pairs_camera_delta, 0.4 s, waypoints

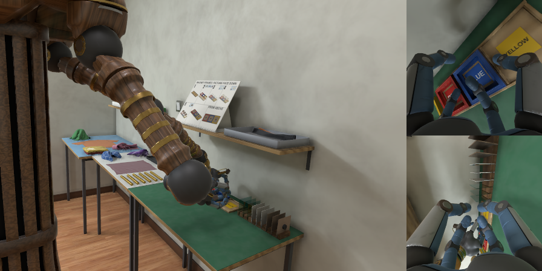R 93 268 1243, 74 31 60, -65 54 53, 28, tips 0 -24 179, 24 0 179, 0 24 178, -24 0 179. L 80 328 1563, 35 77 53, 60 25 -76, 117, tips 0 70 179, 70 0 179, 0 -67 181, 13 0 156. Base. Camera 627, 5 -98 -17

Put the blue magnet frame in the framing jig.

R: position x=+0 y=+0 z=+0 grip=+1 thumb thumb_x=+0 thumb_y=+0 thumb_z=+0 index index_x=+0 index_y=+0 index_z=+0 middle middle_x=+0 middle_y=+0 middle_z=+0 ring ring_x=+0 ring_y=+0 ring_z=+0 | L: position x=-1 y=+0 z=+1 rotation rx=+0.1 ry=-0.1 rz=+0.1 grip=+3 thumb thumb_x=+0 thumb_y=-1 thumb_z=-1 index index_x=+0 index_y=+0 index_z=+0 middle middle_x=-1 middle_y=-3 middle_z=+1 ring ring_x=+0 ring_y=+0 ring_z=+0 | base forward=+0 left=+0 turn_left=+0.0
